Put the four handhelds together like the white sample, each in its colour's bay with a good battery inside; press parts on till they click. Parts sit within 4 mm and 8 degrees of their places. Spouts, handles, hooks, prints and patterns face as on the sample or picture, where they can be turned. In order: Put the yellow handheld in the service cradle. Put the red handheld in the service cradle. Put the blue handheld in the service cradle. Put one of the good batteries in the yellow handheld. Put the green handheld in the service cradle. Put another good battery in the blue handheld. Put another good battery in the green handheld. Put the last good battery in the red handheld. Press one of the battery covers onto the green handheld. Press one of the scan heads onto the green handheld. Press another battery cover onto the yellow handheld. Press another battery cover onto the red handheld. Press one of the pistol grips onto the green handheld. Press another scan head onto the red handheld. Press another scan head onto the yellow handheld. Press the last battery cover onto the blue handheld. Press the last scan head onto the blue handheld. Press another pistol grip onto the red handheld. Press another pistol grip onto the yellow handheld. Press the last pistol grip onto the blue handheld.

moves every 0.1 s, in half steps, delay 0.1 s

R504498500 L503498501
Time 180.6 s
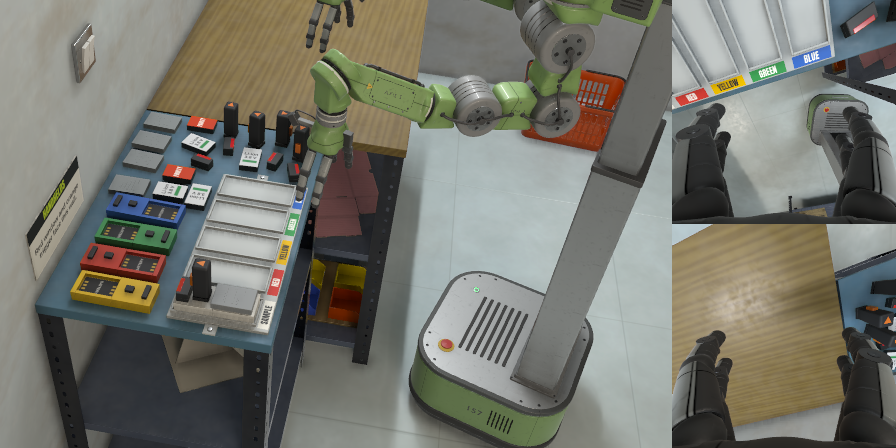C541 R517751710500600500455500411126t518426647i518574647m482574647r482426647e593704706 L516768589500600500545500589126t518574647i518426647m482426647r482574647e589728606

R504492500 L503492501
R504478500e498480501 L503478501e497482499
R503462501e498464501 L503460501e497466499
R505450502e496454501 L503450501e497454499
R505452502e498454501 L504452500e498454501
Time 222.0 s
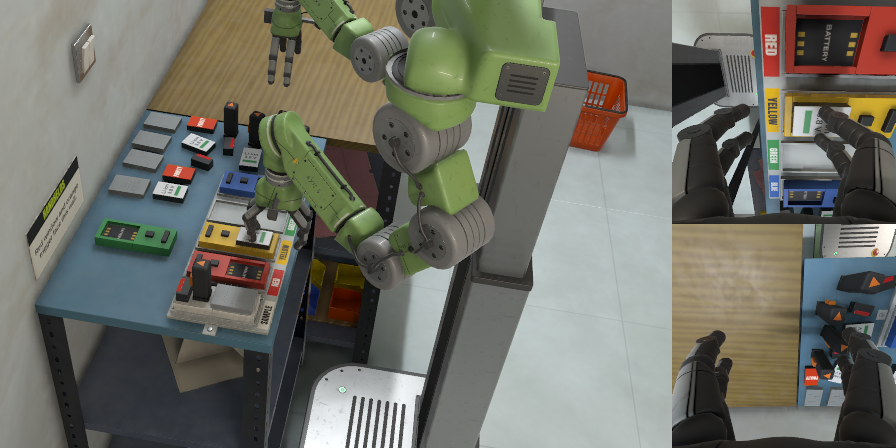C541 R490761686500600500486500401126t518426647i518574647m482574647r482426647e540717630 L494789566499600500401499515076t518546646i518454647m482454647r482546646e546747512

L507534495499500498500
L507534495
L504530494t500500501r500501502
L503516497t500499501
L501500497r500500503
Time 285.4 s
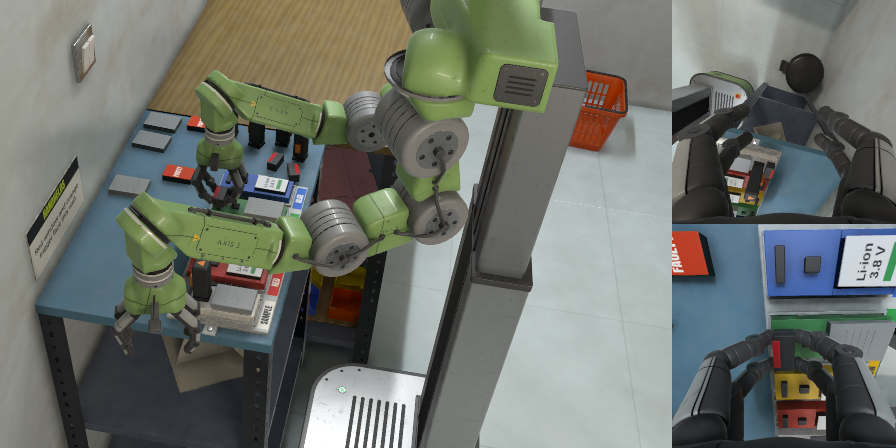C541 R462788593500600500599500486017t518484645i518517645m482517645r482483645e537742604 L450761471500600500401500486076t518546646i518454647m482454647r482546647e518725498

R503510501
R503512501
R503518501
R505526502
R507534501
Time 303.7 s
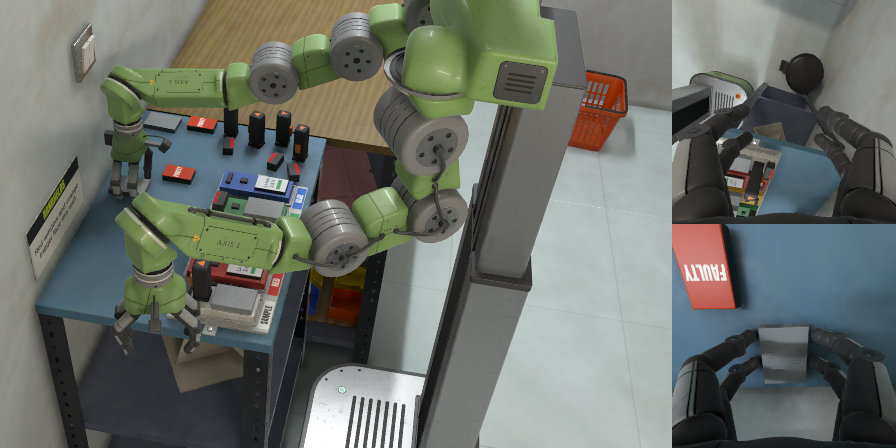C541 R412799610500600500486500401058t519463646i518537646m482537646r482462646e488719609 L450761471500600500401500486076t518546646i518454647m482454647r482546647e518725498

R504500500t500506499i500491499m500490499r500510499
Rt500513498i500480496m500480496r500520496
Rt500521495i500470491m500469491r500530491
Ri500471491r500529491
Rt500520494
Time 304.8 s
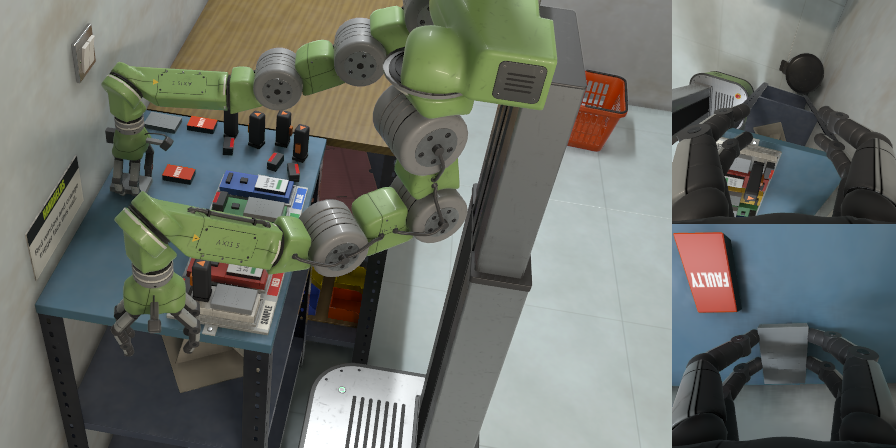C541 R415794607500600500486500401048t519468646i518532646m482532646r482468646e493725608 L450761471500600500401500486076t518546646i518454647m482454647r482546647e518725498

R580462431
R595472414
R600478410
R601484408
R601486408
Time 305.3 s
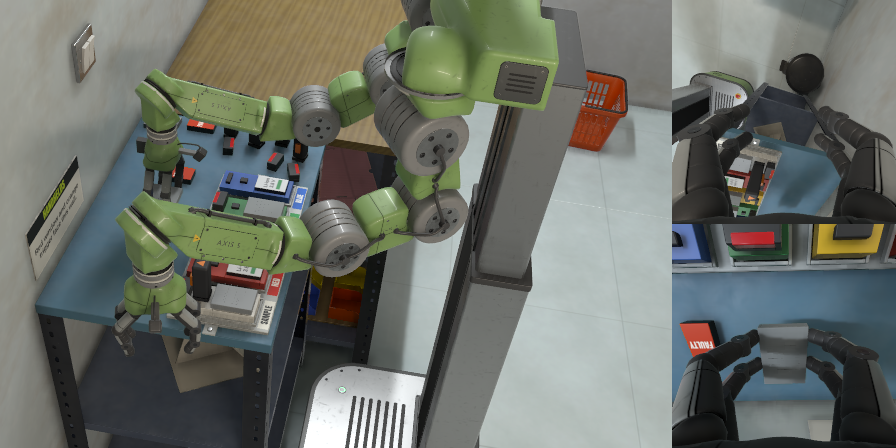C541 R438787586499600500486500401048t519468646i518532646m482532646r482468646e513740600 L451761471500600500401500486076t518546646i518454647m482454647r482546647e518725498

R603488407
R603488407
R603488407
R603488407
R602492409
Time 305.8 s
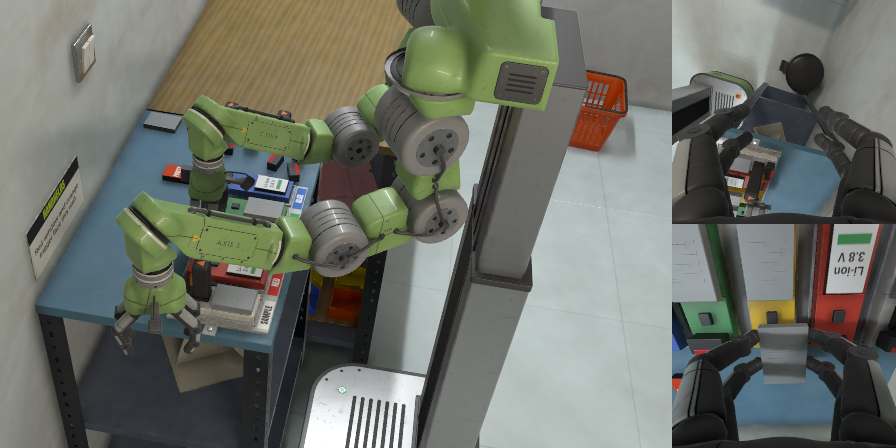C541 R464784562499600500486500401048t519468646i518532646m482532646r482468646e531745594 L451761471500600500401500486076t518546646i518454647m482454647r482546647e518725498

R597496414
R579504429
R559510448
R536512471
R516510487
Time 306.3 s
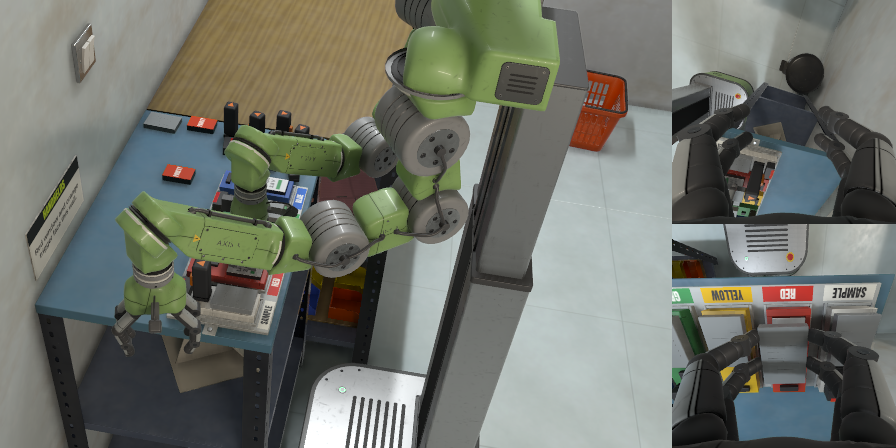C541 R482785546500600501486501401048t519468646i518532646m482532646r482468646e539748591 L451761471500600500401500486076t518546646i518454647m482454647r482546647e518725498

hold
R503502501
hold
hold
R501504502
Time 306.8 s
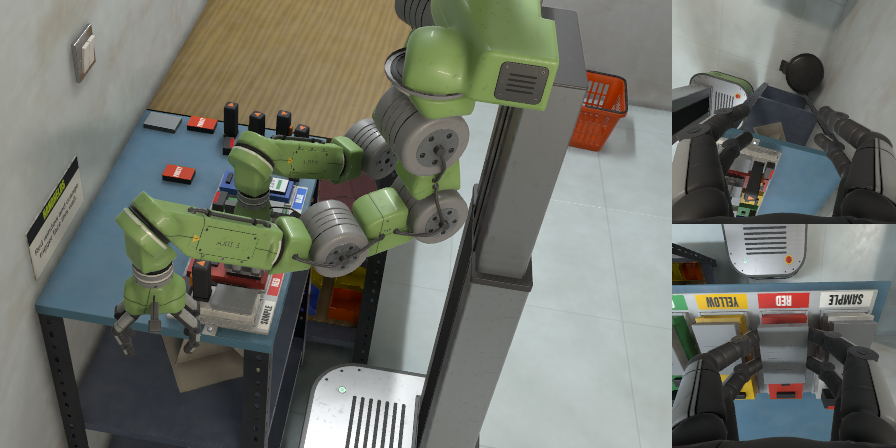C541 R482786545500600500486500401048t519468646i518532646m482532646r482468646e539748591 L450761471500600500401500486076t518546646i518454647m482454647r482546647e518725498

R498512501
R498514501
R501514502
R503512501
R503510501
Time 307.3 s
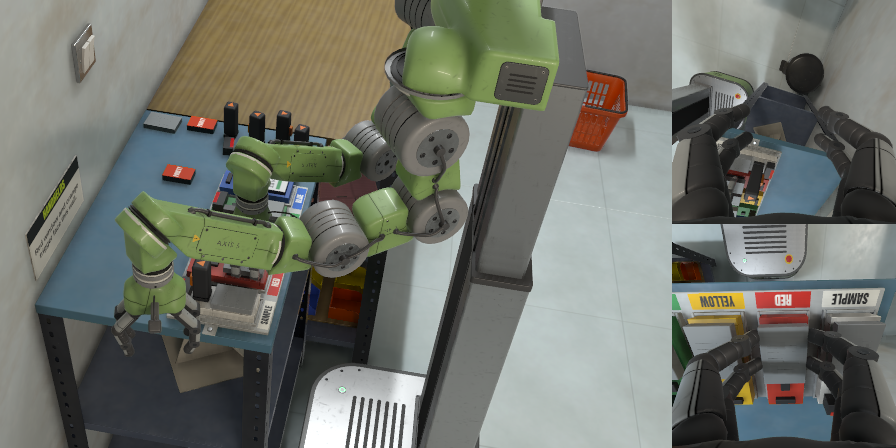C541 R482789545500600500486500401048t519468646i518532646m482532646r482468646e539750591 L450761471500600500401500486076t518546646i518454647m482454647r482546647e518725498

R503512501
R503514503
R503516503
R506522504
R506528504
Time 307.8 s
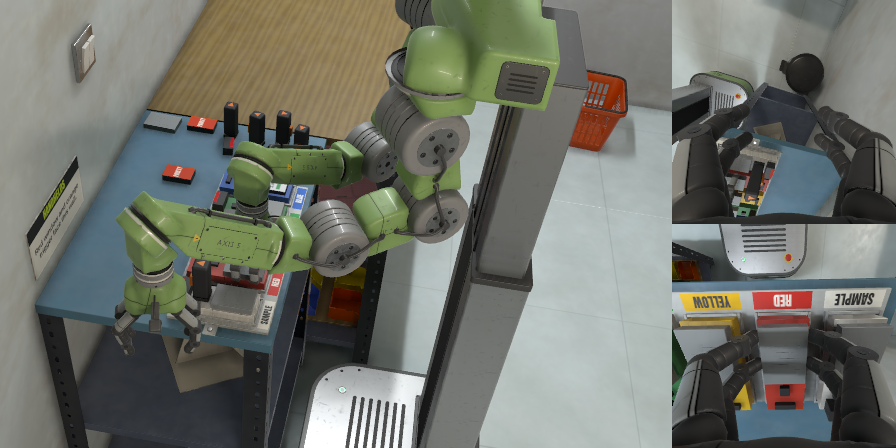C541 R482791545499600500486499401048t519468646i518532646m482532646r482468646e540751592 L451761471500600500401500486076t518546646i518454647m482454647r482546647e518725498

R506532504
R507534506
R507530506
R504518505
R503508503
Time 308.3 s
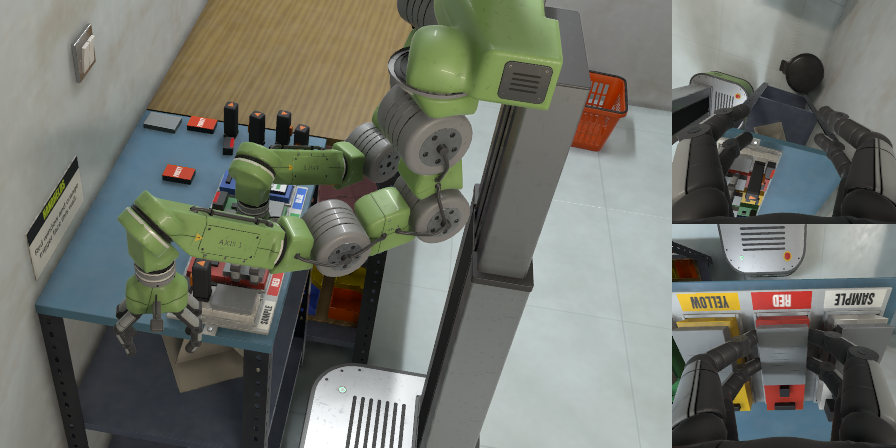C541 R482791545499600500486499401047t519467645i518531645m482531645r482467645e540751591 L451761471500600500401500486076t518546646i518454647m482454647r482546647e518725498

R503506503
hold
hold
R503498503e497510497
R503492503
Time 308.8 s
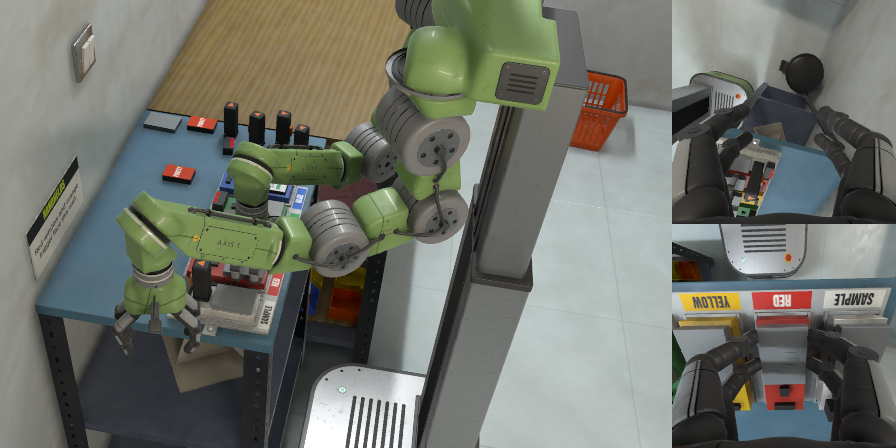C541 R482791545500600500486500401048t519467645i518531645m482531646r482467646e539751591 L451761471500600500401500486076t518546646i518454647m482454647r482546647e518725498

R503492503
hold
hold
hold
hold
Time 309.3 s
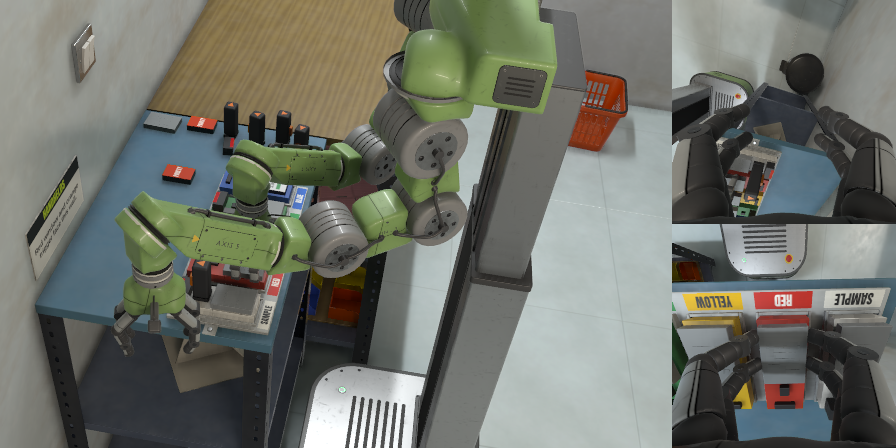C541 R482791545500600500486500401048t519467645i518531646m482531646r482467646e539752591 L450761471500600500401500486076t518546646i518454647m482454647r482546647e518725498

hold
R503502501t500510498i500485497m500485497r500515497
R503504501t500501500i500499500m500499500r500501500
R503504501t500499500i500501500m500501500r500499500
R503502501t500499500i500502500m500502500r500499500
Rt500499500i500502500m500502500r500499500
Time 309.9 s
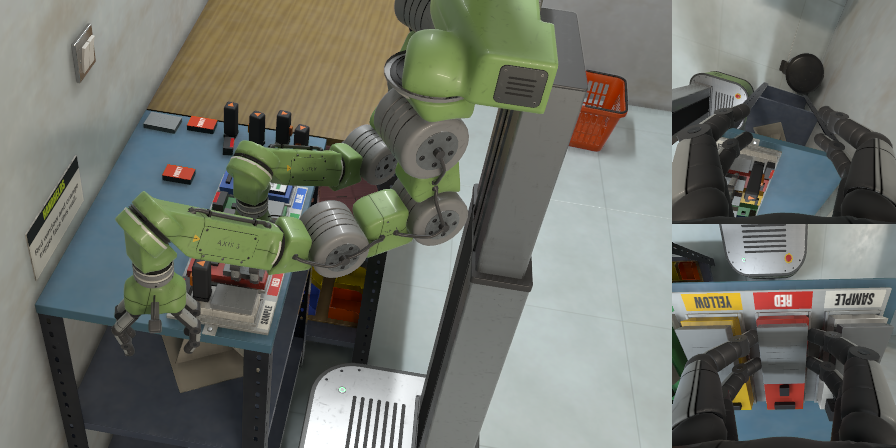C541 R482791545500600500486500401052t519465646i518533646m482533646r482465646e539752591 L451761471500600500401500486076t518546646i518454647m482454647r482546647e518725498

R503500501t500498500i500502500m500502500r500498500
R503494501t500496500i500503500m500503500r500497500
R500486506t500497500
R496472521500494500500t500499500i500503500m500503500
R487458542500486500500m500503500
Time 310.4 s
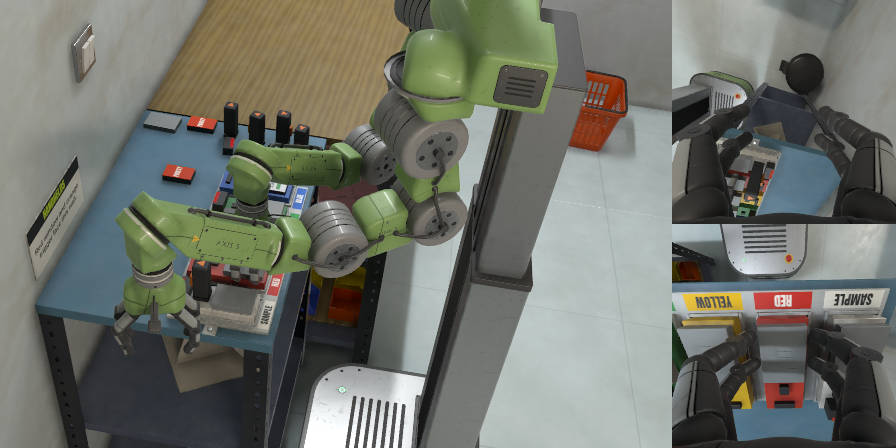C541 R482790546500600500487500401058t519462646i518536646m482536646r482462646e539751592 L450761471500600500401500486076t518546646i518454647m482454647r482546647e518725498

R474456575500476500500
R462462604500466500500t500499501i500501501r500499501
R459470622500460500500i500501501
R460474630500458500500
R466478635503456501500
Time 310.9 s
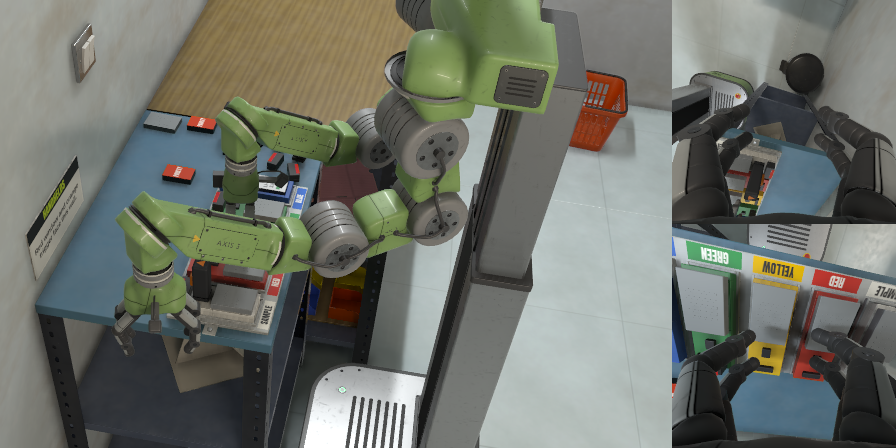C541 R473780569500600499514499401062t519461647i518539647m482539646r482461647e539744600 L450761471500600500401500486076t518546646i518454647m482454647r482546647e518725498

R471480637503456501500
R479482640503454501500
R488482641503454501500
R497482643503454501500
R506482642503454501500
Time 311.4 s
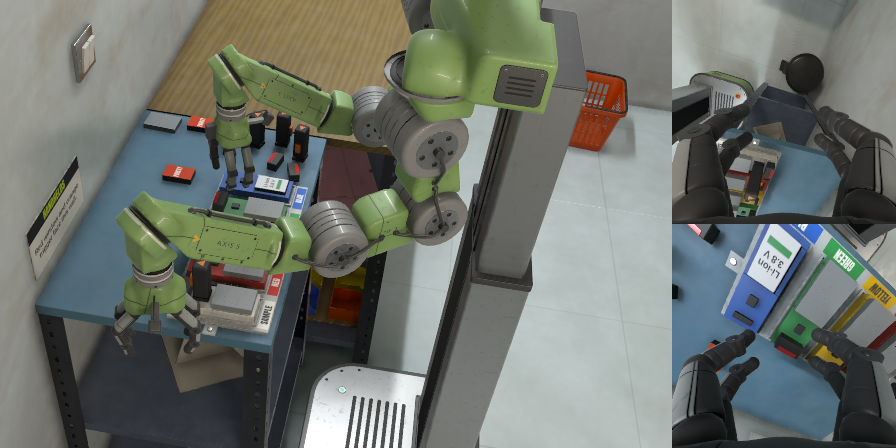C541 R467775605500600499552499415062t519461647i518539647m482539646r482461647e540737608 L450761471500600500401500486076t518546646i518454647m482454647r482546647e518725498

R516484640502456499500
R522484640502456499500
R527488636503456501500
R528492629503458501500
R526500606503466501500
